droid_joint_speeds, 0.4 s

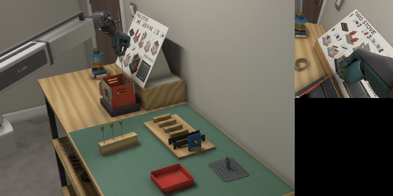R joints -13 94 270 -4 -58 8, 885 203 244, 0 0 -100, 99 12 0, 3, tips 15 38 122, 24 56 121, 6 56 122, -8 29 65, -17 31 57. Torso joints 706. Base. Camera -549 -1551 964, 61 68 -39, 71 -69 -9

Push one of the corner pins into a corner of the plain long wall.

[-0.01, -0.13, -0.010, -0.01, 0.13, 0.02, 0.99, 0.000, 0.000, 0.000, 0.000, 0.000, 0.000, 0.000, 0.000, 0.000, 0.000, 0.000, 0.000, 0.000, 0.000, 0.000, 0.000, 0.000, 0.000, 0.000]
